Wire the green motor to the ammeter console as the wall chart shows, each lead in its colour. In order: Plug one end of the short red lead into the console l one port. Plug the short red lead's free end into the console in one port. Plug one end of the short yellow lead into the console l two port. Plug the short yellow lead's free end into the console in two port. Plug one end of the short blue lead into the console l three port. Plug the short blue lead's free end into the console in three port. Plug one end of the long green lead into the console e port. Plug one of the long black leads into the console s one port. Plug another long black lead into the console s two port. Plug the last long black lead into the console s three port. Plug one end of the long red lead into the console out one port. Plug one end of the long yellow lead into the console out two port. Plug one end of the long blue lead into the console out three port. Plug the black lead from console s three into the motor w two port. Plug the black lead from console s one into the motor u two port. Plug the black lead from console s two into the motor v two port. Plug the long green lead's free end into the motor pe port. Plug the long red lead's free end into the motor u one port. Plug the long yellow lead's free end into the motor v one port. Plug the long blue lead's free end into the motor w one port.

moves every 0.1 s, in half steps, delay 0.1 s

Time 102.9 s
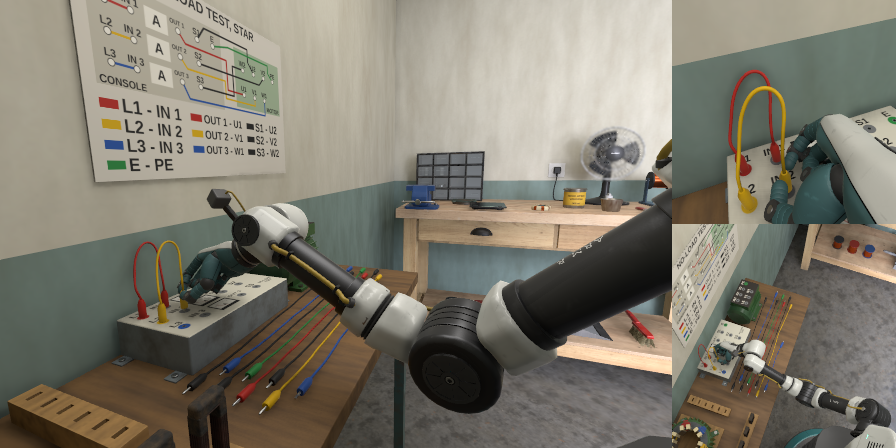C510 R432555387440572465446495584005t520532606i518560608m507545564r490543556l478542551e535553338

R500486498
Ri501495500
Rt500501500i501495500
Rt500502500i501495500
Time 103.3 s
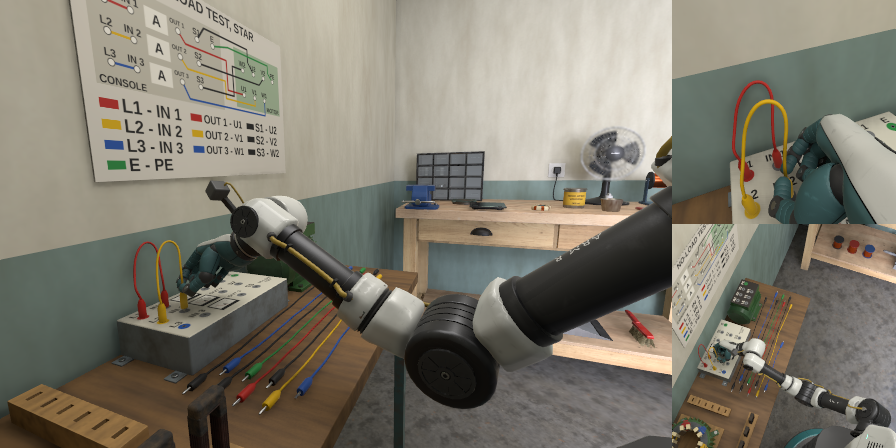C510 R432552387440572465446496584000t518537606i519555608m507543574r490540566l479539560e534552339

R501498496t500503500i501495499
R501502496t500505499i501495498
R501504496t500505499i500498499
Rt500506496i500494496
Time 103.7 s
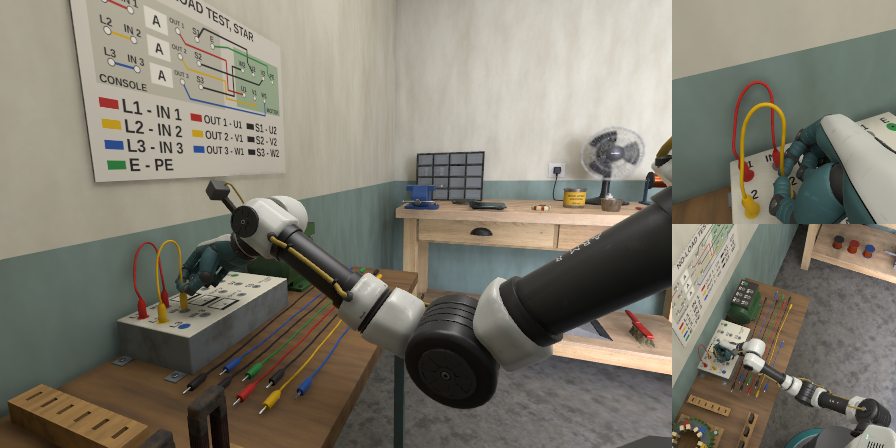C510 R432552387440572465446495584000t518538607i520552609m507543574r490540566l479539560e534552339

Rt502516489i503484488m500500498r500500498l500500498
Rt504524481i506477480m500500497r500500497
Rt504526479i506476478m500500497l501500497
Ri506477479m500500497r500500497l501501497
